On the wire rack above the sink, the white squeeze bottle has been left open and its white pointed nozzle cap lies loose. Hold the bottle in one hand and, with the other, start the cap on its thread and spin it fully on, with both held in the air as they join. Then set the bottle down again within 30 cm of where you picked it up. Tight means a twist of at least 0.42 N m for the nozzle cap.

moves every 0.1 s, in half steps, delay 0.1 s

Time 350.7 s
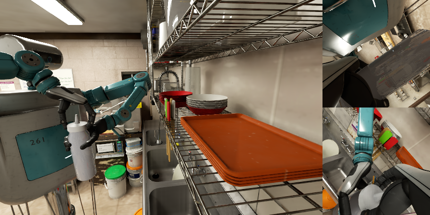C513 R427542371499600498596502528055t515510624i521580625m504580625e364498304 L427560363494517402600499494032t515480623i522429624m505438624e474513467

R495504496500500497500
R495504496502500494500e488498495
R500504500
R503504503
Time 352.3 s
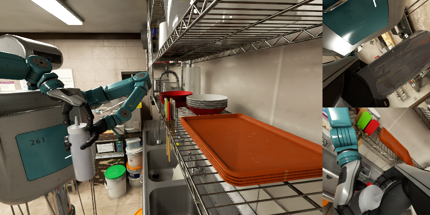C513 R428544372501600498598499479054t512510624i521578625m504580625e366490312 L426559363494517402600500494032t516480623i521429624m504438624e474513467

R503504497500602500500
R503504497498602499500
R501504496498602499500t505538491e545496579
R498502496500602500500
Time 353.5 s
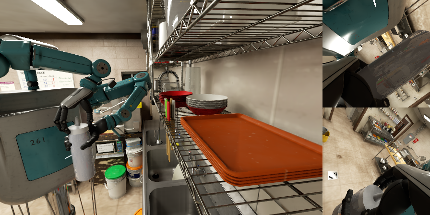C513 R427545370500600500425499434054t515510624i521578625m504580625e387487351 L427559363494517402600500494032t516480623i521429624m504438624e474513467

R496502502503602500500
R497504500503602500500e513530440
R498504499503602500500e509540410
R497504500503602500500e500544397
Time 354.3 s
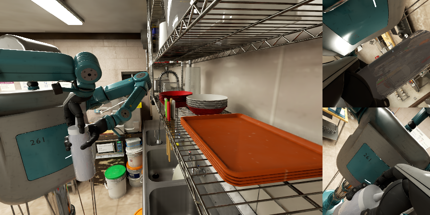C513 R426545370501600500426501568054t516510624i521579625m504580625e386498327 L427559363494517402600500494032t516481623i521429624m504438624e474513467

R500504503504568498500
R500502503503556497500
R502502501501548498500
R502502501501544498500
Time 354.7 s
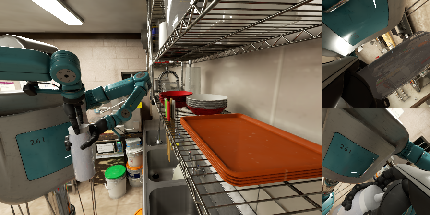C513 R426545371501600500464501593054t510511624i522578625m505581625e376494318 L427559363493517402600500493032t516481623i521429624m504439624e474513467

R503502503503542500500t512538491
R504500501501540498500t514537491m499484496
R504500498500530497500
R504500495500522497500 Lt502469491m500505498
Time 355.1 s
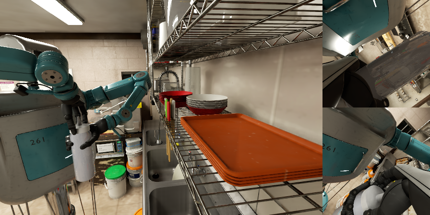C513 R426545372501600500490500600051t512513624i522577626m505581625e370491314 L427559363492517402600500492027t515480623i521431623m504444622e474512466

R504500495500518497500t512534492i497477494m500483496
R504500495498516499500
R504500495498516499500
R505500494498518499500
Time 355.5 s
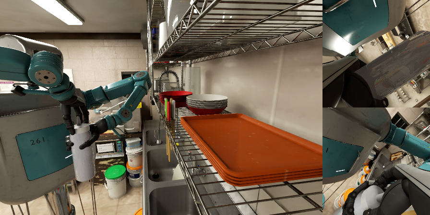C513 R425545372501600501500499600051t512514624i522577625m505581625e367489313 L427559363492517402600500492025t514478622i521432623m504444621e474512466

R505500494497518497500
R505500494497518497500t513534492
R505500494497518497500 Lt503471492m500502500
R505500494498518499500
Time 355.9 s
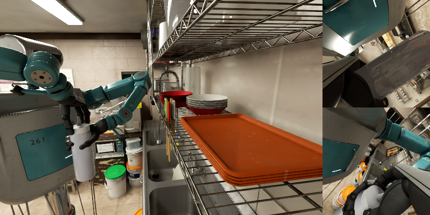C513 R425545372501600501509499600050t512514624i522578625m505582625e365488313 L427559363491517402600500491025t514478622i521432623m504445621e474511465

R505500494498518499500
R505500494497518497500t514533492i497476494
R505500494497518497500
R505498494497518497500
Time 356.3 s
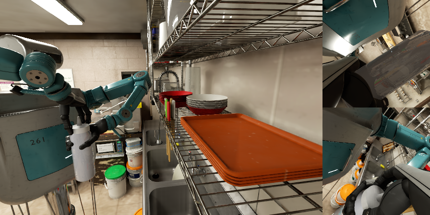C513 R426545372501600501518499598050t514514624i522578625m505582625e363486313 L427559363491517402600500491025t515478623i521432623m504444622e474511465

R505500494497518497500
R505500494497520497500
R507498492497520497500
R500500500500500500500 L500500500500500500500
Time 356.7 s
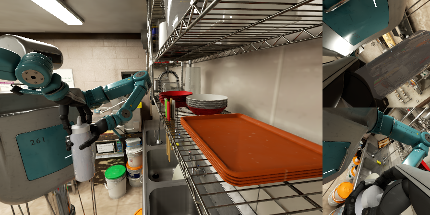C513 R426545373502600501527498596049t515515624i522577625m505582625e361484314 L427559363491517402600501491025t515478623i521432623m504445622e474511465

hold
hold
hold
hold
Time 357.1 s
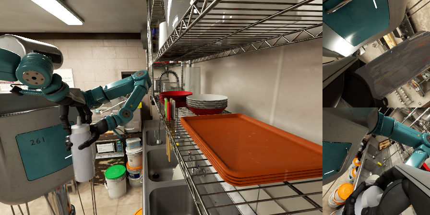C513 R425546373501600502524498597049t517515624i521577625m505581625e361485313 L426559362488517402599501488024t514478622i521432623m504444622e474510464

Rt509531493i499478495
Rt505515498i499489498m500492499
Rt500499500i499500500m500500501
Ri499501500m500501500
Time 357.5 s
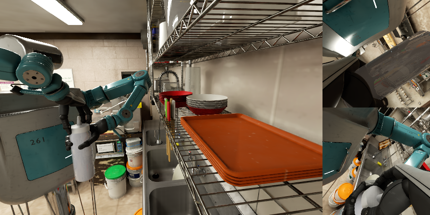C513 R425545373501600502524498597050t516514624i521577625m505581625e361485313 L426559362489517402599501489024t514478622i521432623m504444622e474511464

Rt501499500i499502500m500501500
Rt501499500i500502500m500502500
Rt501498500i500503500m500503500
Rt501491500i500509500m500509500
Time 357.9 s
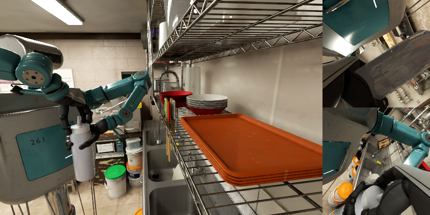C513 R425545373502600501525498597055t516512624i521580625m505584625e361485313 L427559363490517402600501490025t514478622i521432623m504444622e474511464

Rt500491500i500512500m499510500
Rt499494500i500508500m499505500
Rt499499500i500501500m500499500
R497486500t499495500i500503500m500503500
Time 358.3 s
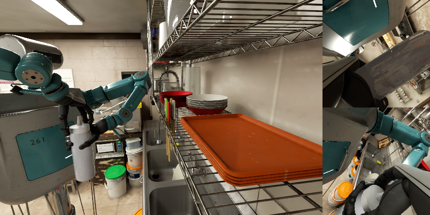C513 R426545372502600501526498597073t516504624i521591625m504593625e361484313 L427559363491517402600501491025t514478622i521432623m504444622e474511465

R496464499t500494500i500505500
R492444493t500495500
R483434486
R473438476
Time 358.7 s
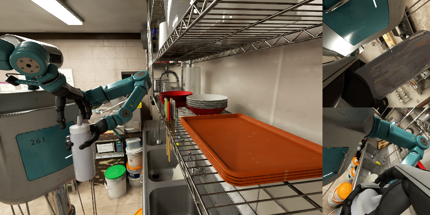C513 R424537372502600501526498597082t515498624i521595626m504595625e359483314 L427559363491517402600501491025t514478622i521432623m504444622e474511465

R462448467
R459464465
R461480466 Lt504471491m500501500
R471492475
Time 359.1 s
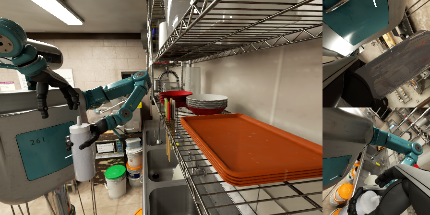C513 R417527365502600501526498597083t515498624i521596625m504596625e349481311 L427559363491517402600501491025t514478622i521432623m504444622e474511465

hold
R498500499
hold
hold
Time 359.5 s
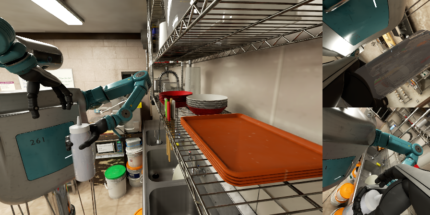C513 R414527363502600501526498597083t515498624i521596625m504596625e345481309 L427559363491517402600501491024t515477622i521432623m504444623e474511465

L510498504500498500500
L526498507500496500500
L551490515500492500500
L574480522502484501500
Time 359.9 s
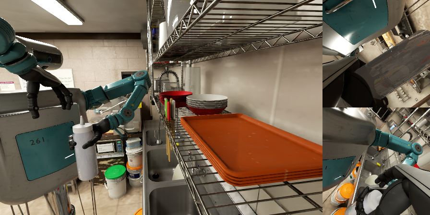C513 R414527363502600501526498597083t515498624i521596625m504596625e345481309 L430559364493517402600501493024t515477622i521432623m504444623e474511467

L587466525502476501500
L589454522503468503500
L585446518502464504500
L579442516502462504500
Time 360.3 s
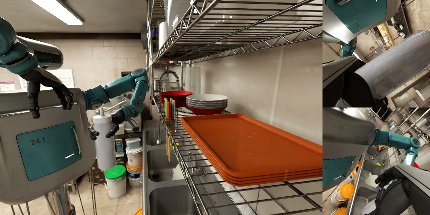C513 R414527363502600501526498597083t515498624i521596625m504596625e345481309 L449551369511518402599502512024t515477622i521432623m504444623e469507479

L576440516502462504500
L575440515502462504500
L575440515503460505500
L576442513503460505500
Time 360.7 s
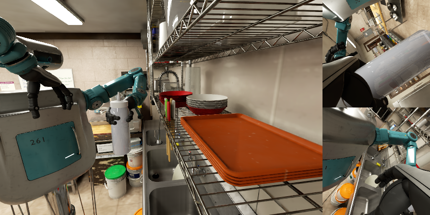C513 R414527363502600501526498597083t515498624i521596625m504596625e345481309 L467539372537520409592505539024t515477622i521432623m504444623e462505490

L578442514502462504500
L580444514502462504500
L580446514500462506500
L579448513500462506500
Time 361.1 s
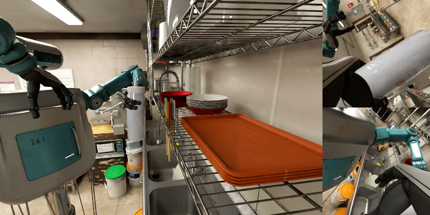C513 R414527363502600501526498597083t515498624i521596625m504596625e345481309 L484527376560524423578507563024t515477622i521432623m504444623e457500494

L576450513502462504500
L575450512500460503500
L573454511499460502500
L572458512500462500500
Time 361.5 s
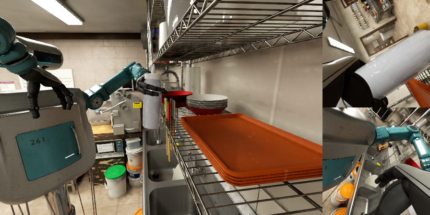C513 R414527363502600501526498597083t515498624i521596625m504596625e345481309 L501516379578526443557510582024t515477622i521432623m504444623e455496493

L569460515500462500500
L565464517500462497500
L561470521500460497500
L559474527501460496500
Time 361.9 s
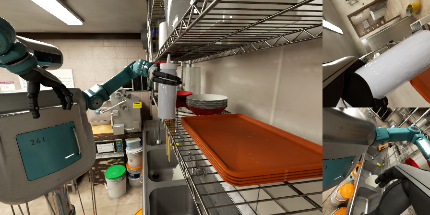C513 R414527363502600501526498597083t515498624i521596625m504596625e345481309 L516508383591526467532509594024t515477622i521432623m504444623e457496490

L556480536502462494500e509502487
L553490543502462494500e508504491
L550498552502462494500
L545504555505462494500
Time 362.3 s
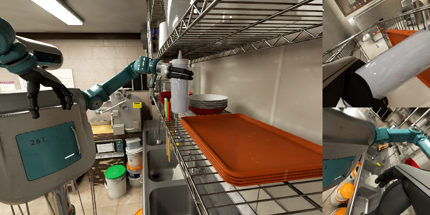C513 R414527363502600501526498597083t515498624i521596625m504596625e345481309 L528505392597523494504507600024t515477622i521432623m504444623e458496487

L539514553505464497500
L530522548506466500500
L522532538506470502500
L515540526505476504500
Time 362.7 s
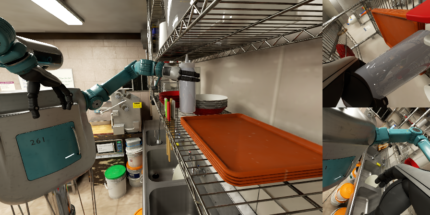C513 R414527363502600501526498597083t515498624i521596625m504596625e345481309 L536508404596521520479503598024t515477622i521432623m504444623e459495486

L508542515503484503500
L505540507502490501500
L502528504
L500510500499498502500
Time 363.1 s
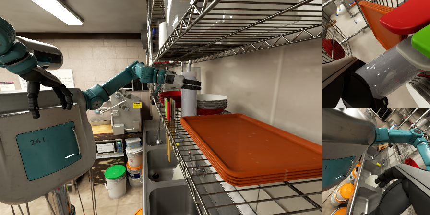C513 R414527363502600501526498597083t515498624i521596625m504596625e345481309 L538517407593522530469501595024t515477622i521432623m504444623e461496483

L500502500
L500504500
L500506500
hold
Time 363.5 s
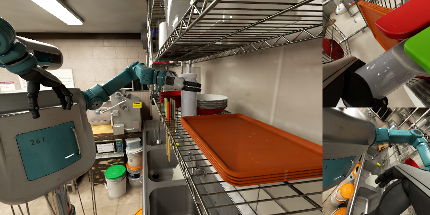C513 R414527363502600501526498597083t515498624i521596625m504596625e345481309 L538518408592522531468502595024t515477622i521432623m504444623e461496483

hold
Lt503473492i499516496
Lt501487498i500508499m500501500
Lt500501500i501500500m500499500
Li500499500
Lt501500500i500499500m500498500
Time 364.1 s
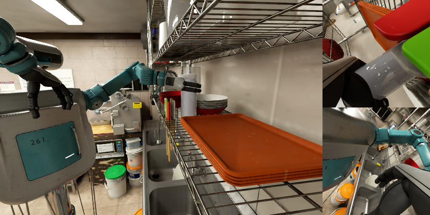C513 R414527363502600501526498597083t515498624i521596625m504596625e345481309 L538518407592522531468501595029t515481622i521431623m504443623e461496483

Lt500499500i499498500m500497500
Lt500501500i500497500m500496500
Lt500508501i500488501m500483501
Lt500517502i500479502m500474502
Lt500521501i500477501m500478502
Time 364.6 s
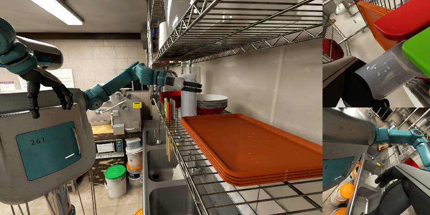C513 R414527363502600501526498597083t515498624i521596625m504596625e345481309 L538518407592522531468502595038t515483623i521425623m504436623e461496483

Lt500518501i500480501m500476501
Lt500516498i500486499m500479500
Lt500510499i500492499m500481500
hold
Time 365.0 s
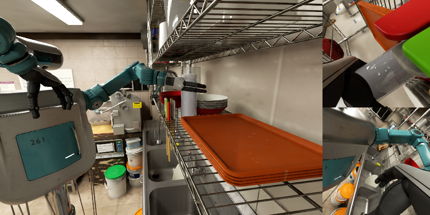C513 R414527363502600501526498597083t515498624i521596625m504596625e345481309 L538518407592522531468502595092t515507624i521397625m504404626e461496483

hold
hold
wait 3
L497500500
L494500498
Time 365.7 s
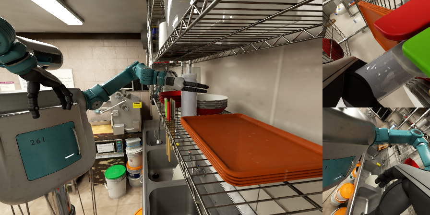C513 R414527363502600501526498597083t515498624i521596625m504596625e345481309 L538518407592522531468501595096t515513623i521394624m504394625e461496483

L481496494
L461490487
L437484477
L417480470
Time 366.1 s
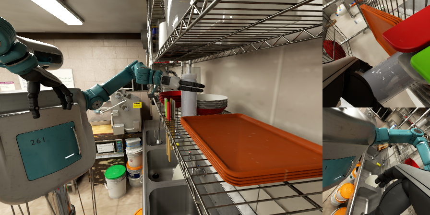C513 R414527363502600501526498597083t515498624i521596625m504596625e345481309 L532517406593522531468502595096t515513623i521394624m504394625e461495483

L408478468
L409478471
L422482474e484468476
L440486480
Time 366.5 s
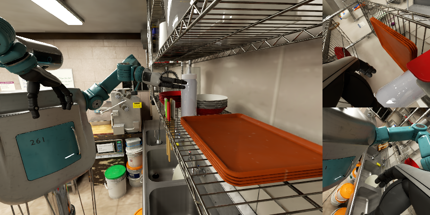C513 R414527363502600501526498597083t515498624i521596625m504596625e346481309 L513512399593522531468502595096t515513623i521394624m504394625e456488479

L464492487
hold
hold
hold
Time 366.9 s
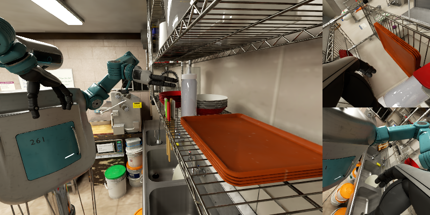C513 R414527363502600501526498597083t515498624i521596625m504596625e345481309 L507511397592522531468501595096t515513623i521394624m504394625e454484476

hold
L500500500
hold
hold
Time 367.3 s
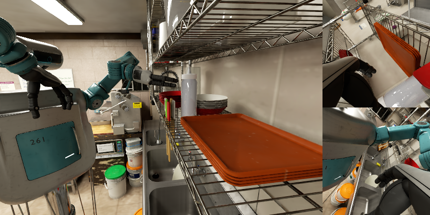C513 R414527363502600501526498597083t515498624i521596625m504596625e345481309 L507511397592522531468501595096t515513623i521394624m504394625e454484476

hold
hold
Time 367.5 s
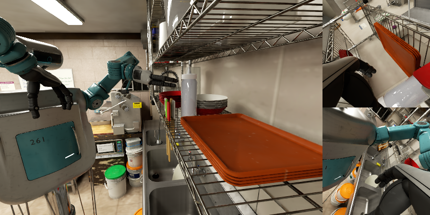C513 R414527363502600501526498597083t515498624i521596625m504596625e345481309 L507511397592522531468501595096t515513623i521394624m504394625e454484476

hold
hold
hold
hold
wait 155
done
